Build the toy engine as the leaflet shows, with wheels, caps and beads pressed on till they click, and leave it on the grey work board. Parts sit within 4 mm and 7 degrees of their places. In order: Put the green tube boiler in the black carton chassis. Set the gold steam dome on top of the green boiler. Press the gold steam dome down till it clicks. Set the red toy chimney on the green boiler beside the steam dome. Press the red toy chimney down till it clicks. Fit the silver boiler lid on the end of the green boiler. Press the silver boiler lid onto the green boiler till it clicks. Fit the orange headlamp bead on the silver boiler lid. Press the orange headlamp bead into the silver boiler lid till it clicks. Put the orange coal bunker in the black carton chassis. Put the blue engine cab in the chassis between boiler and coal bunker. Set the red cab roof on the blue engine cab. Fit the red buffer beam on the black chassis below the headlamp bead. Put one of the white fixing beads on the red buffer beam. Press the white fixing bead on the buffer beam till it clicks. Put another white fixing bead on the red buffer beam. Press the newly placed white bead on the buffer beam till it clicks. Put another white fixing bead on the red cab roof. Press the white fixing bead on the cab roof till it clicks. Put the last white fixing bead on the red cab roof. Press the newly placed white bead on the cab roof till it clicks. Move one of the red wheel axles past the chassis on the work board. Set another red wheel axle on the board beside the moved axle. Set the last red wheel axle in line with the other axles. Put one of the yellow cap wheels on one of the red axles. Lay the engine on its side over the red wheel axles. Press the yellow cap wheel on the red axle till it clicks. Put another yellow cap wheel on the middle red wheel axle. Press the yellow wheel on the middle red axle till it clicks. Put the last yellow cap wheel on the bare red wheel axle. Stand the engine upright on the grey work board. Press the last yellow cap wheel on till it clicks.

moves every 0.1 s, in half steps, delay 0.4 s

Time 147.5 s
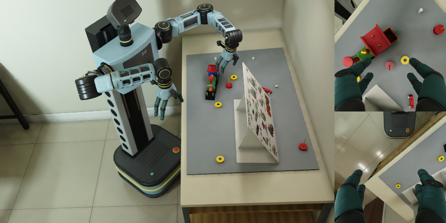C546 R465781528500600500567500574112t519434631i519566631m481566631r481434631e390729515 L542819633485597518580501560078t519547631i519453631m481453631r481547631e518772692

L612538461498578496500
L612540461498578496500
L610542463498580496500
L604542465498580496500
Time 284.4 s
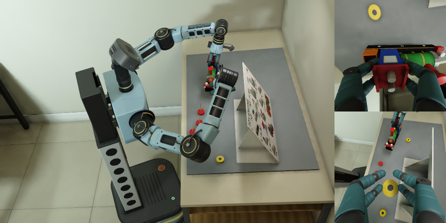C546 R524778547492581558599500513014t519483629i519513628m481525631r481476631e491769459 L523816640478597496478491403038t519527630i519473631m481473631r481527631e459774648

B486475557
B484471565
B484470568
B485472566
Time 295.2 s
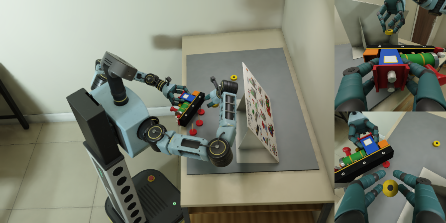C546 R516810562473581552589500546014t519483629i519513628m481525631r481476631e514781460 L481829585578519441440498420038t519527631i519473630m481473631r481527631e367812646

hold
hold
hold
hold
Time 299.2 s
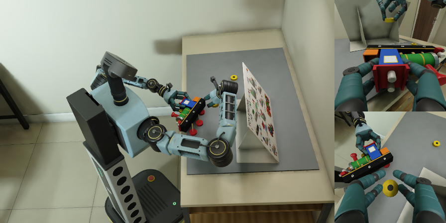C546 R516810562473581552589500546014t519483629i519513628m481525631r481476631e514781460 L481840585578519441440497420038t519527631i519473630m481473631r481527631e366819642

L498508499
hold
hold
hold
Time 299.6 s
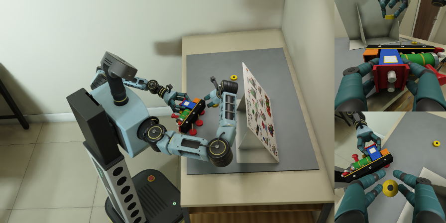C546 R516810562473581552589500546014t519483629i519513628m481525631r481476631e514781460 L481842585578519441440497420038t519527631i519473630m481473631r481527631e366821641

hold
hold
hold
hold
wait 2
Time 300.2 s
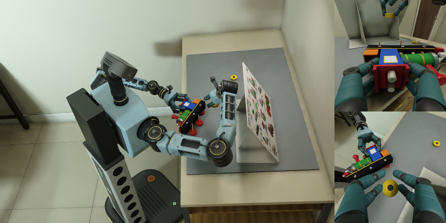C546 R516810562473581552589500546014t519483629i519513628m481525631r481476631e514781460 L481843585578519441440497420038t519527631i519473630m481473631r481527631e366822641

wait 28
R492506507501498498500
R485512514503494500500
R471526526506488502500
R461536536508484506500
R452546544511478508500
R447550548513474510500
R451550546514472511500
R458546539513474510500
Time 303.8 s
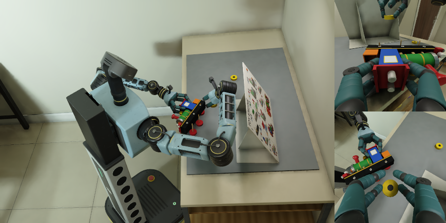C546 R514813565470580552587500549014t519483629i519513628m481525631r481476631e515781461 L481843585578519441440497420038t519527631i519473630m481473631r481527631e366822641

R470536527511480508500
R480526517509486504500e506510519
hold
hold
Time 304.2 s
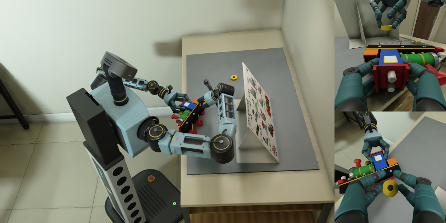C546 R506821572458574552579501561014t519483629i519513628m481525631r481476631e517784467 L481843585578519441440497420038t519527631i519473630m481473631r481527631e366822641

R498500499500500500500
R498500499
hold
hold
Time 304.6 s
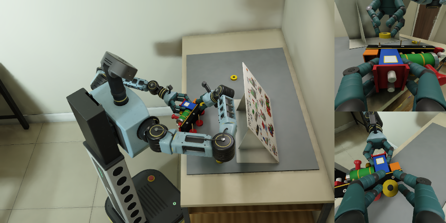C546 R503825575452571552574500568014t519483629i519513628m481525631r481476631e519787471 L481843585578519441440497420038t519527631i519473630m481473631r481527631e366822641

hold
hold
hold
R498498499
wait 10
R494498508
R488498519
R482498531
R476498539498500499500
R479498534
R485498524
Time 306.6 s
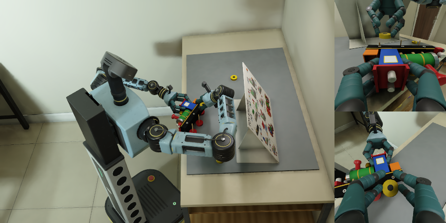C546 R502825576452571552574500567014t519483629i519513628m481525631r481476631e519787471 L481843585578519441440497420038t519527631i519473630m481473631r481527631e366822641

R493502512
R498506503
R497512500
R498516499
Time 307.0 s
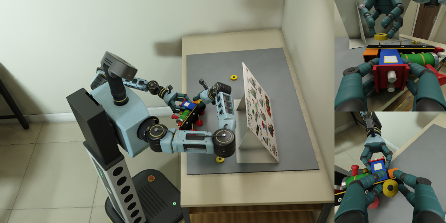C546 R499825581452571551574501568014t519483629i519513628m481525631r481476631e520786476 L481843585578519441440497420038t519527631i519473630m481473631r481527631e366822641

R498518499
R498516499
hold
hold
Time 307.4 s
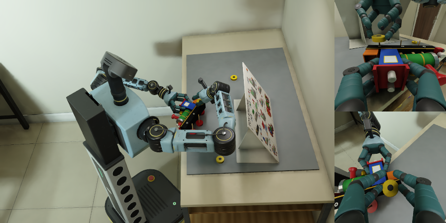C546 R499826583453571552574500567014t519483629i519513628m481525631r481476631e520787478 L481843585578519441440497420038t519527631i519473630m481473631r481527631e366822641

hold
hold
hold
hold
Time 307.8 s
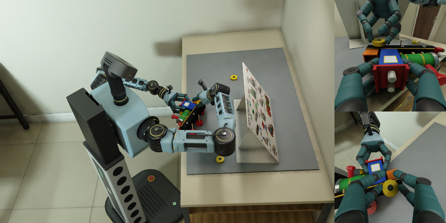C546 R499829583453571552574500567014t519483629i519513628m481525631r481476631e520788478 L481843585578519441440497420038t519527631i519473630m481473631r481527631e366822641

hold
Rt500499500i500501500m500490497r500510497
Rt500494502i500507502m500496499r500504499
Rt500489502i500514503m500502500r500497500
Rt500489502i500515503m500505500r500495500
Rr500495501
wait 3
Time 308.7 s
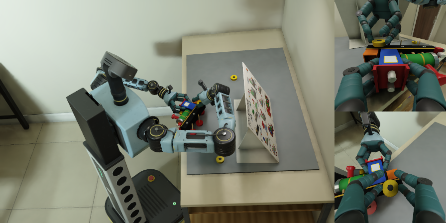C546 R499829583453571552574500567024t519478630i519518629m481525631r481475631e520788478 L481843585578519441440497420038t519527631i519473630m481473631r481527631e366822641

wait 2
R498494499
R498488499t500505500i500494500m500495500r500507499
R500482497t500512500i500488500m500489500r500513499
R501482498i500488500m500489500
Rt500502500i500498500m500498500r500502500
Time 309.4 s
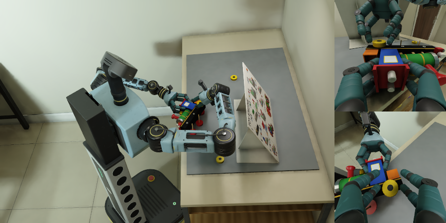C546 R499829583453571552574500567042t519471631i519529631m481530631r481470632e520788478 L481843585578519441440497420038t519527631i519473630m481473631r481527631e366822641

R501494498501500498500t500509497i500485495m500485496r500515495
Rt500503500i500497500m500496500r500503500
R498498499
Rt500506498i500490497m500491497r500509497
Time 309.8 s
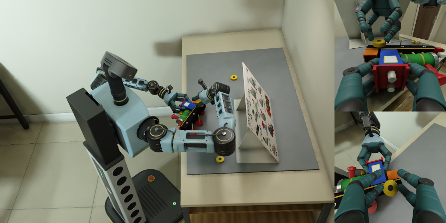C546 R499827583453571552574500567024t519480631i519521631m481522631r481479631e520787478 L481843585578519441440497420038t519527631i519473630m481473631r481527631e366822641

Rt500518491i500473485m500473486r500527486
Rt500498501i500502501m500502501r500498501
Ri500510504
Rt500492504m500510504
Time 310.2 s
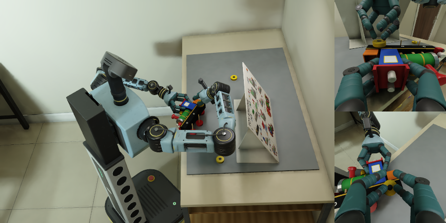C546 R499826583453571552574500567013t519485630i519514630m481515630r481486630e520787478 L481843585578519441440497420038t519527631i519473630m481473631r481527631e366822641

R498500499
R498504499
R498510499
R497514500
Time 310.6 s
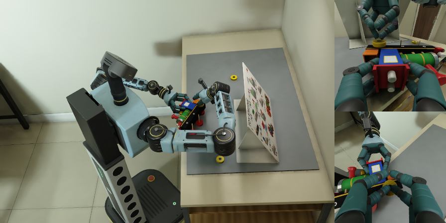C546 R499826583453571552574500567005t519487630i519509629m481510629r481490629e520787478 L481843585578519441440497420038t519527631i519473630m481473631r481527631e366822641

R497520500
R496524502r500499501
R496528502
hold
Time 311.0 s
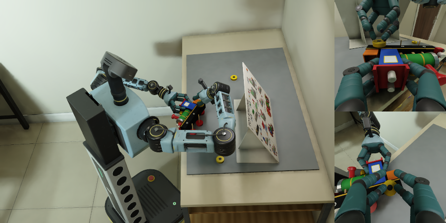C546 R499827583453571552574500567015t519484631i519515631m481516631r481485631e520787478 L481843585578519441440497420038t519527631i519473630m481473631r481527631e366822641

hold
Rm500500502r500498502 L502500501
hold
hold
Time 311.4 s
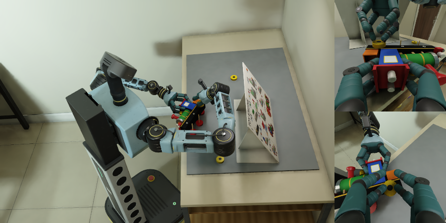C546 R499827583453571552574499567015t519484631i519515631m481516630r481485630e520787478 L481843585578519441440497420038t519527631i519473630m481473631r481527631e366822641

R497520500r500498503
R497510500e499496502
R496490495
R496470482497500500500r500497502
R495452456495500496500m500501501
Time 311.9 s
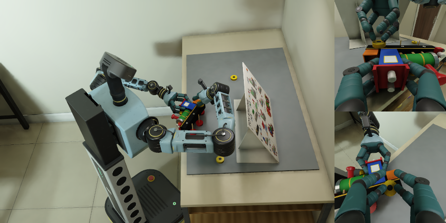C546 R499827583454572552574499567015t519484631i519515631m481516631r481485630e520787478 L481843585578519441440497420038t519527631i519473630m481473631r481527631e366822641

R495442424494500495500m500500499r500499500
R494448398493498492500m500500499r500501499
R497460380492498494500
R499468372490498493500r500501499
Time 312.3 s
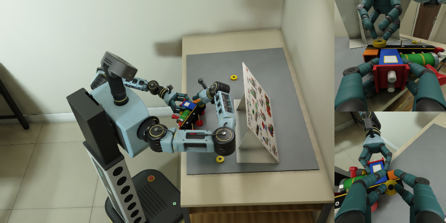C546 R499825582453572551574500567015t519484631i519515631m481516632r481483632e520786477 L481844586578519441440497420038t519527631i519473630m481473631r481527631e366822641

R498472366490500493500
R496474365490500493500 L498496499
R495476366492500494500 L498490499
R496478382492498497500 L498480499
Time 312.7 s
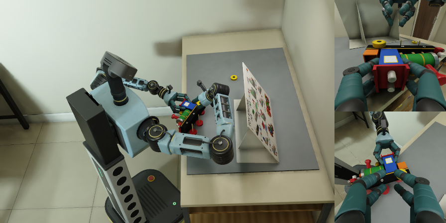C546 R499817566456576549574499567015t519484631i519516631m481516631r481484632e517783465 L481843585578519441440497420038t519527631i519473630m481473631r481527631e366822641

R496480399494498498500 L498470499
R497484428494498498500 L498458499
R497488450 L500448500
L500442500
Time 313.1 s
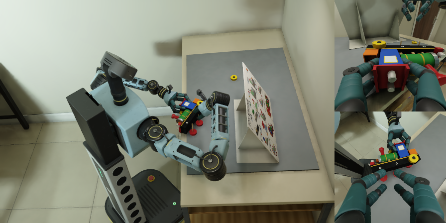C546 R499813544460579546575499567015t519484631i519516631m481516631r481484631e507785447 L481842585578519441440497420038t519527631i519473630m481473631r481527631e366821641

L502440497e513456522
R498500496 L506448495
L513456490
L518468486
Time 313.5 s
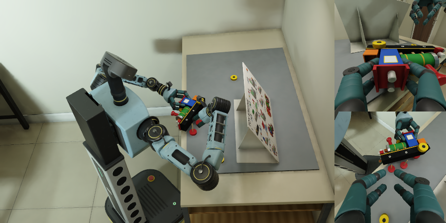C546 R499810532461581544574499567015t519484631i519516631m481516631r481484631e498786438 L481836585578519441440497420038t519527631i519473630m481473631r481527631e366817643

L523478482
L524486481
L523494482
L518496486
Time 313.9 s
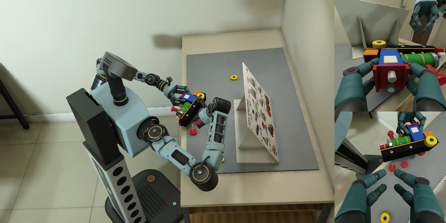C546 R499810531461581543574500567015t519484631i519516631m481516631r481484631e497786438 L483828585578519441440497420038t519527631i519473630m481473631r481527631e369811647

L512498491
hold
hold
hold
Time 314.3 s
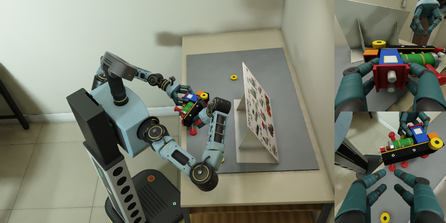C546 R499811531461581543574500567015t519484631i519516631m481516631r481484631e497786438 L487826582578519441440497420038t519527631i519473630m481473631r481527631e375808648

hold
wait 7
R497498500
hold
hold
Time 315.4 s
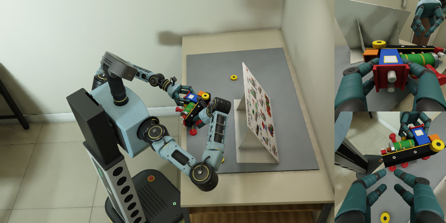C546 R499810531460581543574500567015t519484631i519516631m481516631r481484631e497786438 L488826581578519441440497420038t519527631i519473630m481473631r481527631e377808649

hold
L497500498
L494502498
L494502498500498500500
L494502498
L494502498498498499500
L494502498
L494504498
hold
L497504498
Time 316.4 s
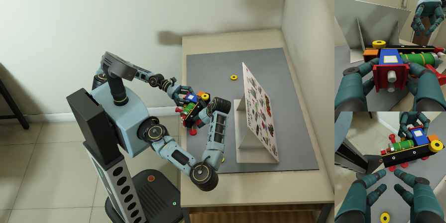C546 R499810531460581543574500567015t519484631i519516631m481516631r481484631e497786438 L488826581579519441441497420038t519527631i519473630m481473631r481527631e377807649

L498506499
L498510499
L498510499
L498510499
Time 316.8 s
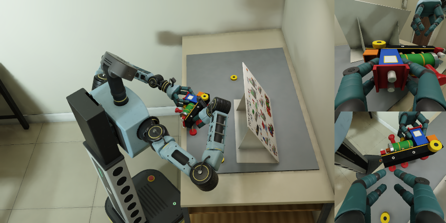C546 R499810531460581543574500567015t519484631i519516631m481516631r481484631e497786438 L487827581579519442441497419038t519527631i519473630m481473631r481527631e376807649

L498508499
L498508499
L497506500
hold
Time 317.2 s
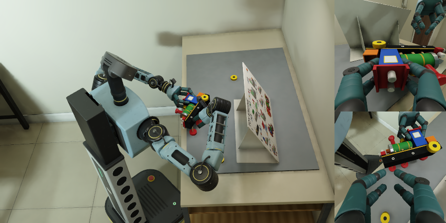C546 R499810531460581543574500567015t519484631i519516631m481516631r481484631e497786438 L487828581579519442441497419038t519527631i519473630m481473631r481527631e376809648

hold
hold
L498498499
hold
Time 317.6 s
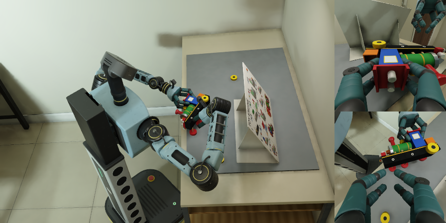C546 R499810531460581543574500567015t519484631i519516631m481516631r481484631e497786438 L487830581579519441441497419038t519527631i519473630m481473631r481527631e376810648

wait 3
L497502498
L497504498
L497508498500498500500
L498510499
L498512499
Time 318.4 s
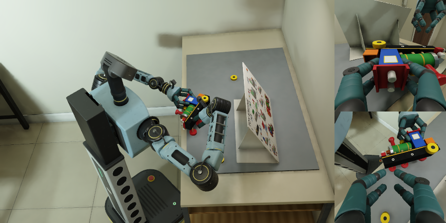C546 R499810531460581543574500567015t519484631i519516631m481516631r481484631e497786438 L487830581579519442441497419038t519527631i519473630m481473631r481527631e376810648

L498512499
L497512500
L497512500
L497514498
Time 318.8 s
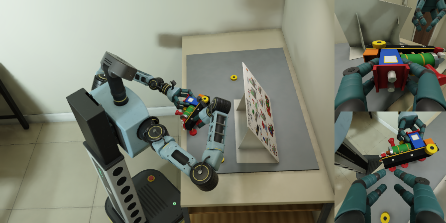C546 R499810531461581543574500567015t519484631i519516631m481516631r481484631e497786438 L487832581579519442441497419038t519527631i519473630m481473631r481527631e376810648

L498512499
L498514499
L498512499
L498512499
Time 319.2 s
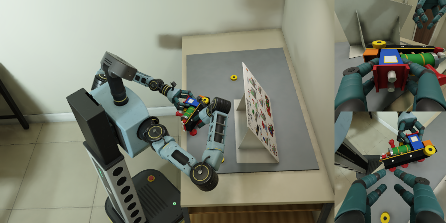C546 R499810531460581543574500567015t519484631i519516631m481516631r481484631e497786438 L487834581579519442442497419038t519527631i519473630m481473631r481527631e376812647

L498512499
L498514499
L497512500
L497514500
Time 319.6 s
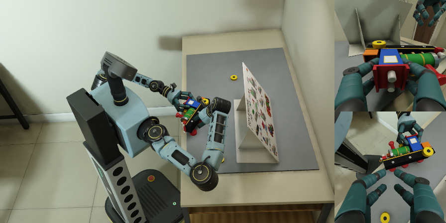C546 R499810531460581543574500567015t519484631i519516631m481516631r481484631e497786438 L487836581579519442442497419038t519527631i519473630m481473631r481527631e375815646

L497512500
L498512499
L498514499
L498512499
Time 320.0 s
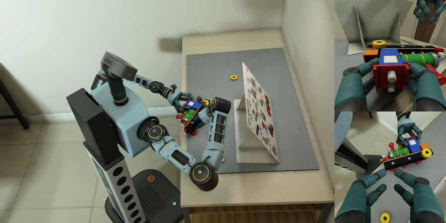C546 R499810531460581543574500567015t519484631i519516631m481516631r481484631e497786438 L487839581579519442442497419038t519527631i519473630m481473631r481527631e375817645

L498512499
L498510499
L498510499
hold
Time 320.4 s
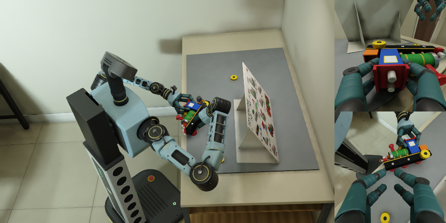C546 R499810531460581543574500567015t519484631i519516631m481516631r481484631e497786438 L487841581579519442442497419038t519527631i519473630m481473631r481527631e374820644

hold
hold
hold
hold
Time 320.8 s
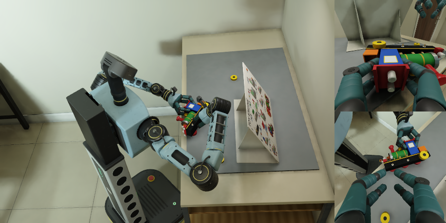C546 R499810531460581543574500567015t519484631i519516631m481516631r481484631e497786438 L487843581579519442442497419038t519527631i519473630m481473631r481527631e374822642

R498496499498508499500t500493500i500507500m500506500r500493500
R498490499497518498500t500482500i500519500m500518500r500482500
R502482501494536498500
R504478508490552497500
R508478519487568498500
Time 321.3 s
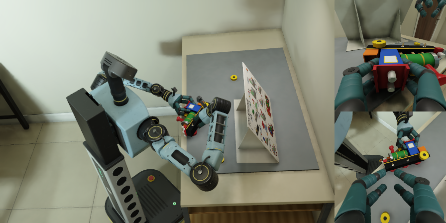C546 R499810531461581543574500567015t519484631i519516631m481516631r481484631e497786438 L487843581579519442442497419038t519527631i519473630m481473631r481527631e374822642

R511480528487576498500
R514486535487582498500
R514490538488582499500
R515494536490582500500
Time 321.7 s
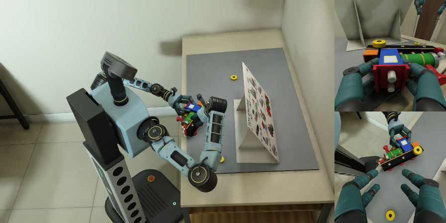C546 R500808532471583547586502551050t519467631i519533631m481533631r481467632e496786437 L487843581579519442442497419038t519527631i519473630m481473631r481527631e374822642

R515498534492582501500
R517500528490582503500e539478544
R518502523492584504500
R520504517492584504500
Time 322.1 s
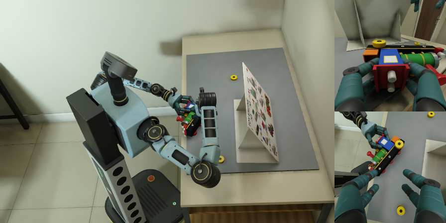C546 R503806538494588548600503508052t519466631i519534631m481534631r481466631e499785439 L487843581579519442442497419038t519527631i519473630m481473631r481527631e374822642

R519508512492586504500
R519510504495584504500
R520510497495584504500
R519512492498584503500
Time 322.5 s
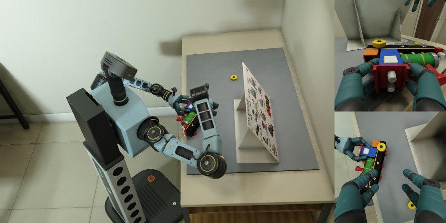C546 R506806542513590541592504462052t519466631i519534631m481534631r481466631e506782447 L487843581579519442442497419038t519527631i519473630m481473631r481527631e374822642

R519514484498582503500e515480536
R520516477498582503500
R520516470498582503500
R518518463499582502500
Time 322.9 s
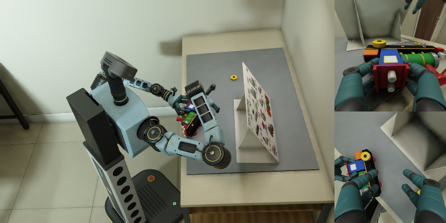C546 R510808543527592528565504424052t519466631i519534631m481534631r481466631e511778455 L487843581579519442442497419038t519527631i519473630m481473631r481527631e374822642

R517520458499582502500
R517522450500584500500
R518526443498584499500
R518530436497586498500
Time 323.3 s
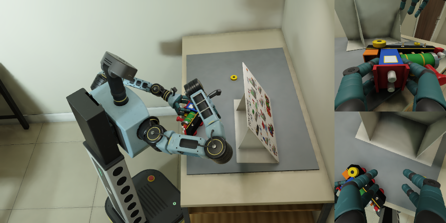C546 R514811539535593512524504403052t519466631i519534631m481534631r481466631e513776459 L487843581579519442442497419038t519527631i519473630m481473631r481527631e374822642

R514532431495584496500
R514534425495584494500
R510538423493582492500
R508544419490582493500e485508474
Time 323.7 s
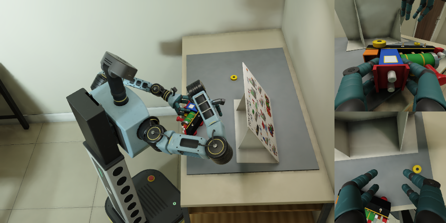C546 R517815530536593495477504403052t519466631i519534631m481534631r481466631e514777460 L487843581579519442442497419038t519527631i519473630m481473631r481527631e374822642

R506548419488580493500e484498475
R502554421483578492500e487494480
R495558426480576493500e492496487
R492560437478568493500e500496500
